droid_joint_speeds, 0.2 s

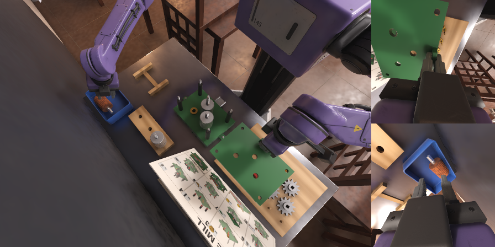R joints 98 22 74 55 -70 -94 -5, 705 -235 148, 27 -25 -93, 88 -34 34, 36. L joints 143 70 48 127 -38 -106 -3, 396 273 212, 0 0 -100, -100 -6 0, 10. Torso joints 777. Base. Camera 633 249 736, -16 -32 -93, -80 59 -6

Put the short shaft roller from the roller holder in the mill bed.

[0.12, -0.18, -0.02, -0.08, 0.37, -0.21, 0.79, 0.61, 0.00, 0.00, 0.00, 0.00, 0.00, 0.00, 0.00, 1.00, 0.000, 0.000, 0.000, 0.00]
